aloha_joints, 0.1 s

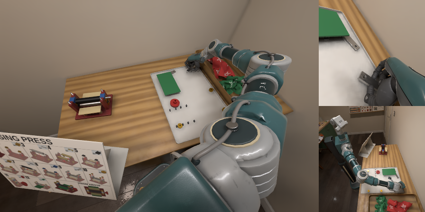R joints 53 76 -72 52 127 -44 -56, 506 -613 813, 0 0 -100, 98 20 0, 7, tips 18 31 106, 18 62 108, 6 43 65, -10 41 57, -22 41 53. Torso joints 670. Base. Head -36 58. Camera 109 -49 1377, 43 -31 -85, -59 -80 0
[0.930, 1.334, -1.264, 0.913, 2.212, -0.771, -0.980, 0.07, 0.018, 0.031, 0.106, 0.018, 0.062, 0.108, 0.006, 0.043, 0.065, -0.010, 0.041, 0.057, -0.022, 0.041, 0.053, 0.670, 0.000, 0.000, 0.000, -0.635, 1.008]

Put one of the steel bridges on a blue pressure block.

[0.971, 1.388, -1.285, 1.158, 2.051, -0.720, -0.775, 0.00, 0.019, 0.038, 0.103, 0.019, 0.054, 0.105, 0.006, 0.044, 0.063, -0.010, 0.041, 0.056, -0.022, 0.042, 0.051, 0.671, 0.000, 0.000, 0.001, -0.635, 1.008]
